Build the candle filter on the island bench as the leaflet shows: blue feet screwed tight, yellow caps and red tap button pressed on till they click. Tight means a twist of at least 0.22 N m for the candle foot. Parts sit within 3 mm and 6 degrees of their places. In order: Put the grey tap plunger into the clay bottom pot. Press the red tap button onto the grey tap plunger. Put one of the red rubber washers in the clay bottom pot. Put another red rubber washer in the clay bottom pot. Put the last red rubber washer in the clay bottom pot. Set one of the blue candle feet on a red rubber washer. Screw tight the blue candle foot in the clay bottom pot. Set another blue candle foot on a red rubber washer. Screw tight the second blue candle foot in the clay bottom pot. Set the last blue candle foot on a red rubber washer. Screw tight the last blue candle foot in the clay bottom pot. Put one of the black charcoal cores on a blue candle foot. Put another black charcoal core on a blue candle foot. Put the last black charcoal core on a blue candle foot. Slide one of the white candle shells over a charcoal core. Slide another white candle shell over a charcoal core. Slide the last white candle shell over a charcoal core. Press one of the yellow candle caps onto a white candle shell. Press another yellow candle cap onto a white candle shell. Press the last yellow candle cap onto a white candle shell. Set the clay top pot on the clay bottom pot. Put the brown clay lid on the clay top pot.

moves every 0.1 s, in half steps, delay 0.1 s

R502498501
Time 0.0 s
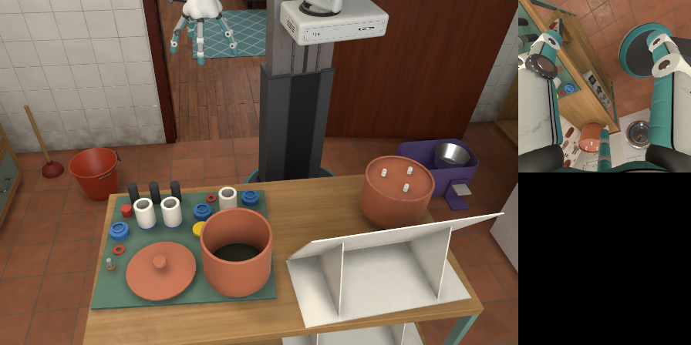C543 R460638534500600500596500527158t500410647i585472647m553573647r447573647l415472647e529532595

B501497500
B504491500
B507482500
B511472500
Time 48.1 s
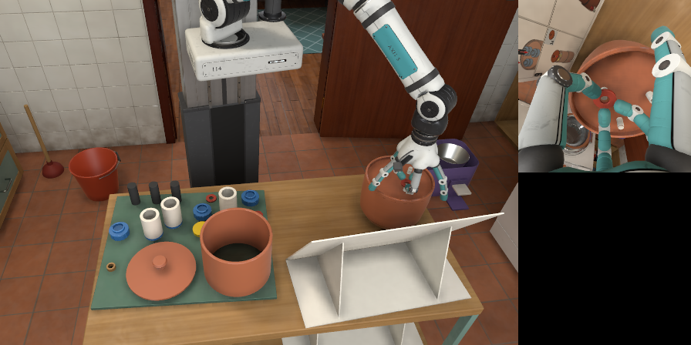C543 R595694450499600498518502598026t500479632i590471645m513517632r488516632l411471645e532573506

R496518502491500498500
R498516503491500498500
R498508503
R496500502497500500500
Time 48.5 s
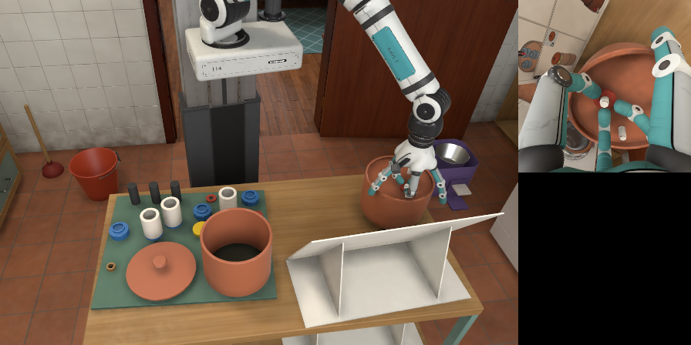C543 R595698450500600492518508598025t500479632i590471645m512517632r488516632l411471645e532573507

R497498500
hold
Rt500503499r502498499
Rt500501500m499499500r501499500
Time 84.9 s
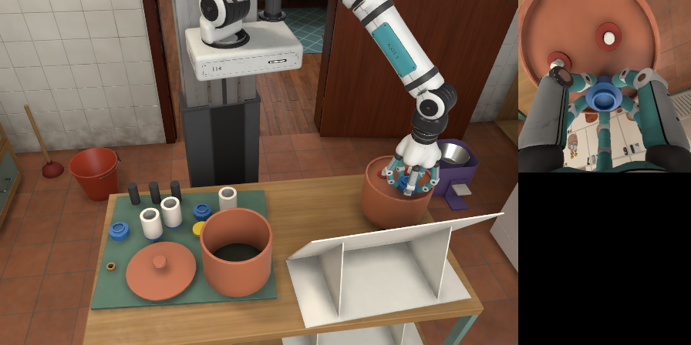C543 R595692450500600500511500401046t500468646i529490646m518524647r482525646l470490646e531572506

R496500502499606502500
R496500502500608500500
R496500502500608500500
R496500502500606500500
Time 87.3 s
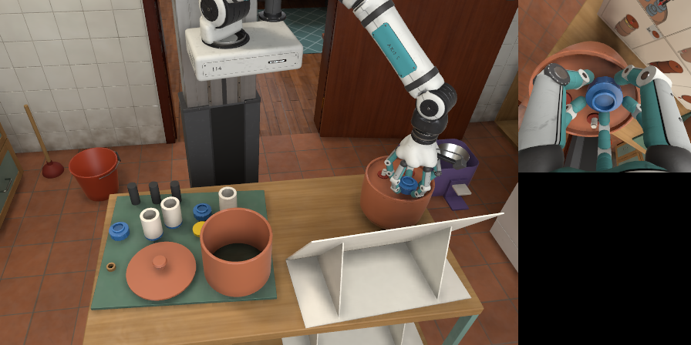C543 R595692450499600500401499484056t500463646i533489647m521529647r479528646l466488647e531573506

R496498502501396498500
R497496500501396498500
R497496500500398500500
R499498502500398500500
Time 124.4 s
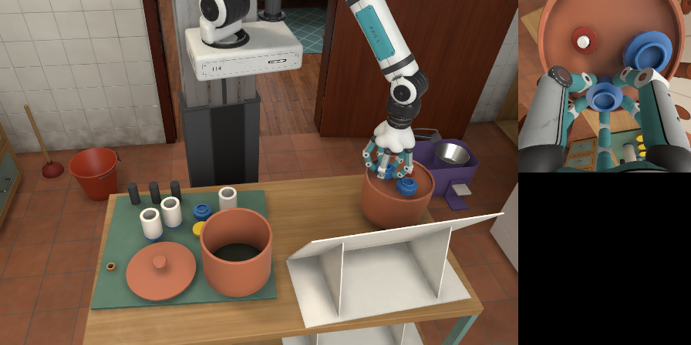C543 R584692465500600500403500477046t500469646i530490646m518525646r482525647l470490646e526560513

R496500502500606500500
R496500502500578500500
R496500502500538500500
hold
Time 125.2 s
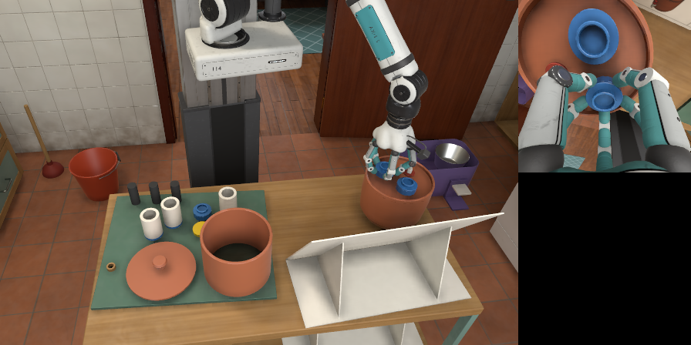C543 R584692465500600500410500544046t500469646i530490646m518525646r481525647l470490646e526560513

R496500502500508500500t500499500i501500500m500501500r500501500l499500500
R497500500500506500500m500501500r499501500
R499500502500506500500t500499500i501500499m501501499l499500499
R498498503500498500500t500499500i501500500m501501500r499501500
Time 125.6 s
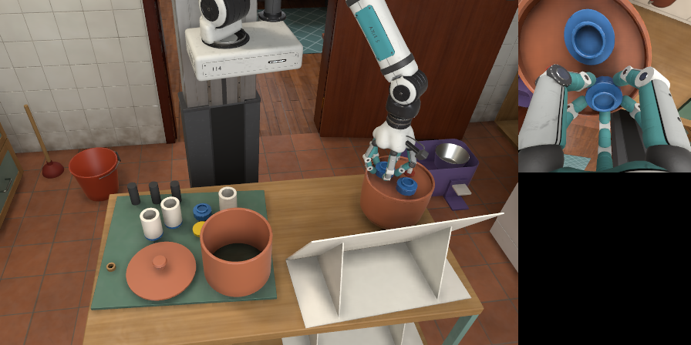C543 R584692465500600500412500548049t500467646i531490646m519526647r481527647l468489646e526560513

R498496503500460500500t500498500i502499500m501502500r498501500l498499500
R497496500500418500500r499501500
R497498500500400500500m501502500
R497498500500396500500i502500500m502502500r499502499
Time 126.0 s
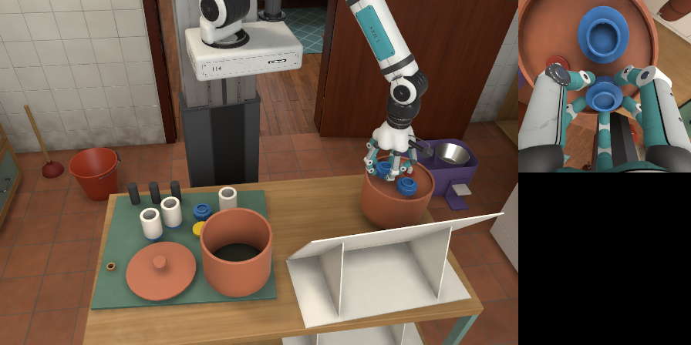C543 R584692465500600500400500502053t500465646i533489646m520528646r479528647l466489646e526560513

R499498502500396500500t500499500
R499496502500396500500
R496498502500396500500
R496498502500396500500
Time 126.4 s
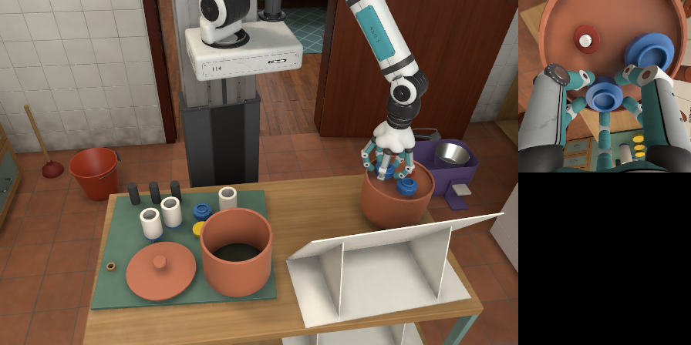C543 R584692465500600499427499431056t500464646i534489646m522529647r478529646l466489646e526560513

R497498500500398500500
R499496502500398500500
R496498502502396501500
R496498502502396501500
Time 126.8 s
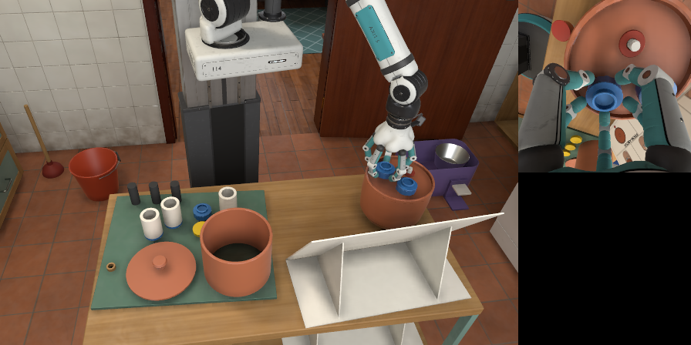C543 R584692465500600499486499401056t500464646i534489646m522529647r478530646l466489646e526560513

R497498500500396500500
R499496502500396500500
R499496502500396500500
R499498502500396500500
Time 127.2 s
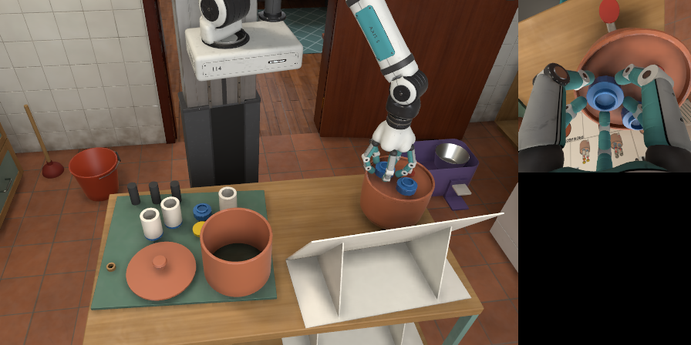C543 R584692465500600500567500426056t500464646i534489646m522529646r478530646l466489646e526560513

R497498500500396500500
R496498502500396500500
R496498502500398500500
R499498502500398500500t500499501i501499501
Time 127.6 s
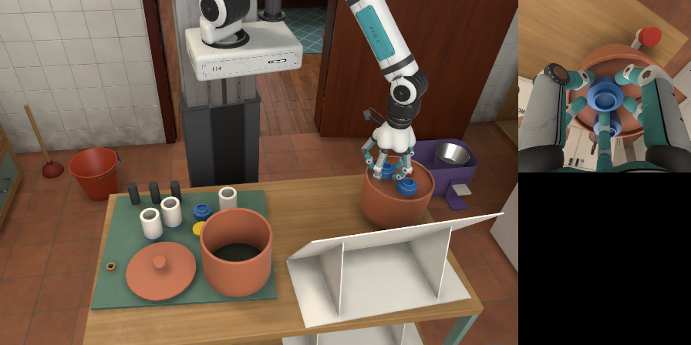C543 R584692465500600500600500493056t500464646i534489646m522529646r478529646l466489646e526560513

R499498502500396500500
R498498503500396500500
R496496502500396500500
R497496500500396500500
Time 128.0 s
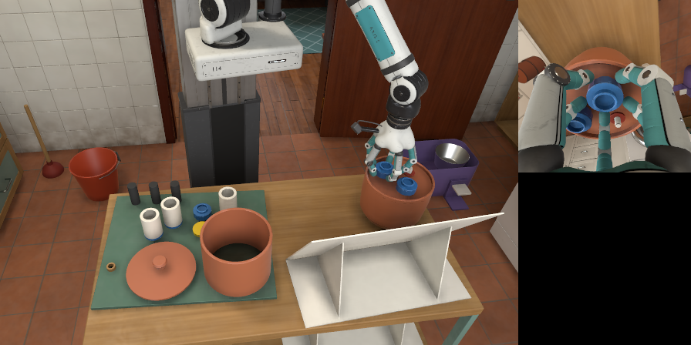C543 R584692465500600500576500565057t500463647i535488647m522529646r478529646l466489646e526560513

R497498500500400500500
R498498503500432500500
R498498503500472500500
hold
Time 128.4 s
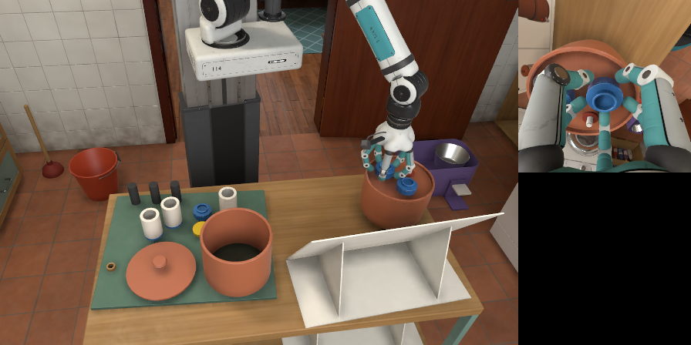C543 R584692465500600500536500593057t500463647i535488647m522529646r478529646l466489646e526560513

R497498500
Rt500502500i498501500m499500500
R497498500500496500500t500505500i495502500m497497500r502497501l503501501
R497498500500490500500t500506500i495502500m497496500
R499496502498490499500t500506500i495502500r503496500l504502500
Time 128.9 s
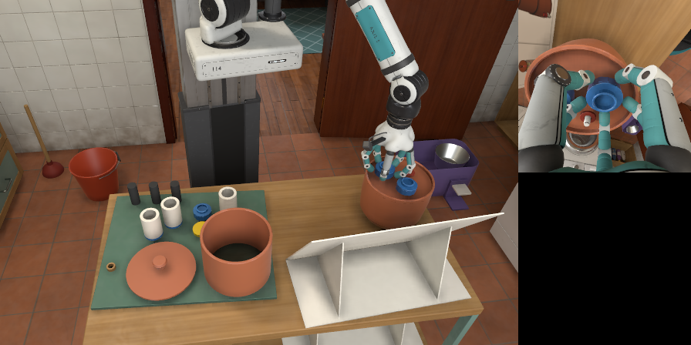C543 R584692465500600500534500594053t500466647i533489647m520528647r479529647l467489647e526560513

R498496503498492499500t500506500i495502500r504495500l505502500
R496498502500494500500t500501500i497501500m500500499r504495500l506502500
Rt500504498i496501498m498496498r503497498l504501498
R498498503500532500500t500507497i491502496m495492497r505493496l508503496
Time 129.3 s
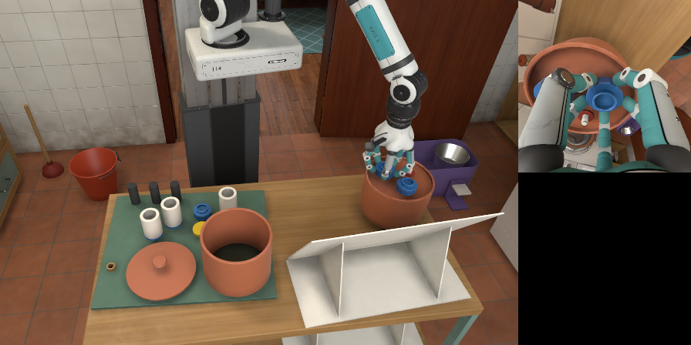C543 R584692465500600500528500596048t500469647i530491647m519527646r481526648l470490648e526560513

R496498502500574500500t500511495i487504494m492488495r508489494l512504494
R496498502500598500500l513504495
R497496500500604500500m492490496
R499496502500604500500l513503495
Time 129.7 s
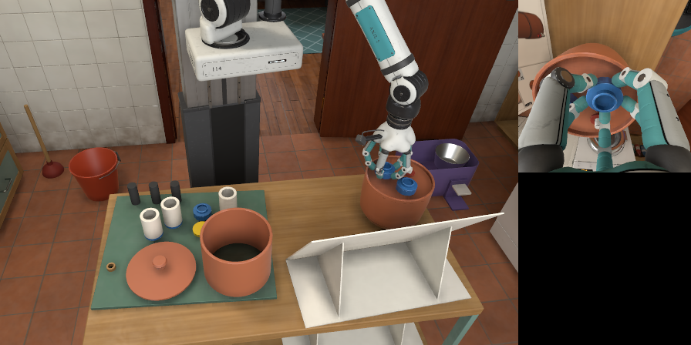C543 R584692465500600500574500567046t500470647i529490646m519526646r482526647l470491646e526560513

R499496502498604499500
R499496502498604499500
R497496500500604500500
R497496500500604500500
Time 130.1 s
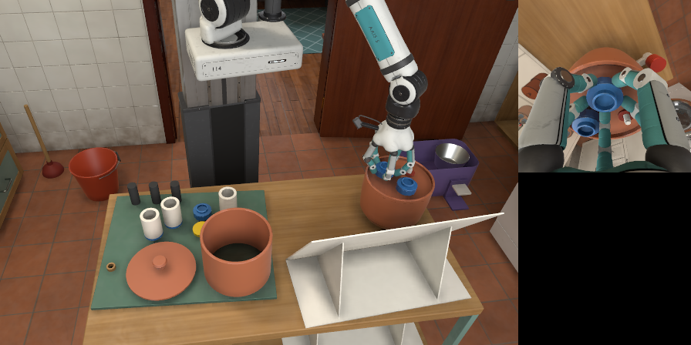C543 R584692465500600500599500487046t500470647i529490646m519526646r482526647l470491646e526560513

R497496500500604500500
R497496500500604500500
R497496500500604500500i488505495m491491495l512502495
R497496500500602500500
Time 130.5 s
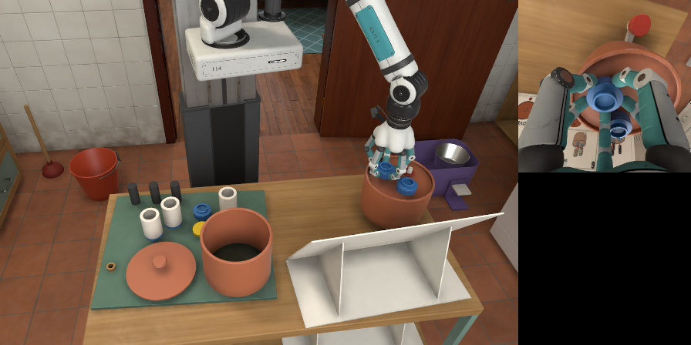C543 R584692465500600500562500421046t500470647i529490646m519526646r482526647l470491646e526560513

R497496500500602500500
R497496500500604500500
R496496499500604500500
R496496499500604500500
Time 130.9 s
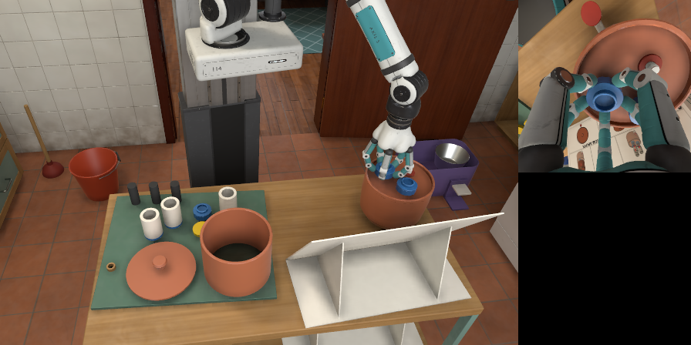C543 R584692465500600500499500400046t500470647i529491646m519526646r482525647l470490646e526560513

R496496499500604500500
R494496501500604500500
R494496501500604500500
R494496501500604500500
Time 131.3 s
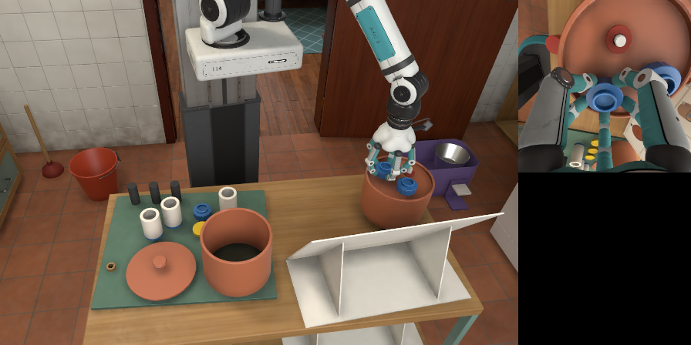C543 R584692465500600500430500429046t500470647i529490646m518526646r482525647l470490646e526560512

R494496501500604500500
R496496502500604500500
R496496502500604500500
R496496502500604500500
